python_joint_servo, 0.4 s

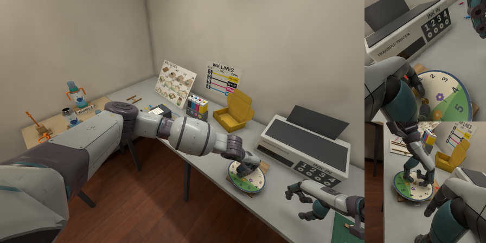R joints 96 79 -111 123 65 -29 21, 514 -287 110, -6 11 -99, 82 57 1, 27, tips 22 25 153, 22 90 155, 9 54 93. L joints 82 27 -98 99 44 -44 49, 629 -116 34, -8 -9 -99, -76 65 0, 10, tips 24 -37 134, 26 -80 136, 9 -54 92. Torso joints 533. Base. Camera 151 33 718, 69 29 -66, 39 -92 0
right.servo_j([1.669, 1.373, -1.934, 2.151, 1.136, -0.499, 0.363])
right.gripper.move(0.027)
right.move_thumb(0.022, 0.025, 0.153)
right.move_index(0.022, 0.090, 0.155)
right.move_middle(0.009, 0.054, 0.093)
left.servo_j([1.432, 0.478, -1.702, 1.731, 0.767, -0.766, 0.861])
left.gripper.move(0.010)
left.move_thumb(0.024, -0.037, 0.134)
left.move_index(0.026, -0.080, 0.136)
left.move_middle(0.009, -0.054, 0.092)
torso.move(0.533)
base.move(0.000, 0.000, 0.000)

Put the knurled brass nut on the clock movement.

left.servo_j([1.436, 0.479, -1.704, 1.733, 0.770, -0.766, 0.863])
left.move_thumb(0.025, -0.037, 0.134)
left.move_middle(0.009, -0.055, 0.092)
